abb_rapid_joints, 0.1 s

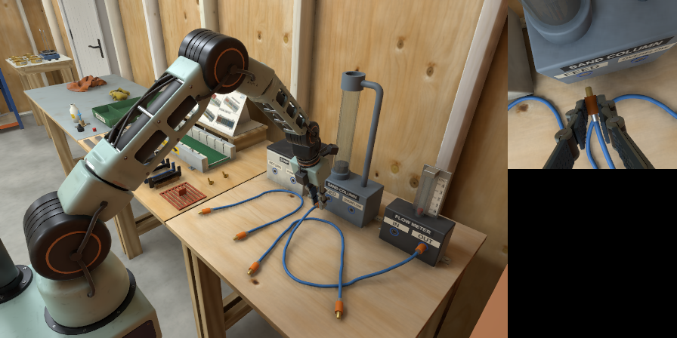R joints 6 47 8 88 -14 25 10, 687 -3 67, 35 -1 -94, 0 -100 1, 17. Torso joints 377. Base. Camera -15 -490 670, 58 64 -50, 74 -67 -2
MoveAbsJ [5.5,47.3,7.9,87.9,-13.6,25.2,10.3], vmax, fine, tool0;
g_MoveTo 16.5;
Set_torso [376.6];
Set_base [0.0,0.0,0.0];

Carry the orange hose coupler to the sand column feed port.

MoveAbsJ [6.1,48.7,8.6,85.0,-13.3,27.1,9.5], vmax, fine, tool0;
g_MoveTo 0.0;
Set_base [-0.1,0.0,0.0];
